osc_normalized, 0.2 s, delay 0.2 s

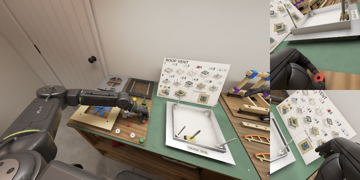R 518 -436 226, 0 0 -100, 90 44 0, 81, tips 13 -10 103, 18 89 104, 3 90 105, -11 90 102, -24 88 86. L 415 40 27, -28 -22 -93, -61 79 0, 6, tips 13 -26 104, 13 -52 105, 5 -37 54, -8 -34 49, -18 -33 44. Base. Camera 134 21 541, 71 19 -68, 26 -97 0

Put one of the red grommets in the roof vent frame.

[0.000, 0.000, 0.000, 0.000, 0.000, 0.000, -1.00, 0.000, 0.000, 0.000, 0.000, 0.000, 0.000, 0.000, 0.000, 0.000, 0.000, 0.000, 0.000, 0.000, 0.000, 0.000, -0.054, -0.225, 0.186, 0.001, 0.001, -0.012, 1.00, 0.000, 0.000, 0.000, 0.000, 0.000, 0.000, 0.000, 0.000, 0.000, 0.000, 0.000, 0.000, 0.000, 0.000, 0.000, 0.000, 0.000, 0.000]
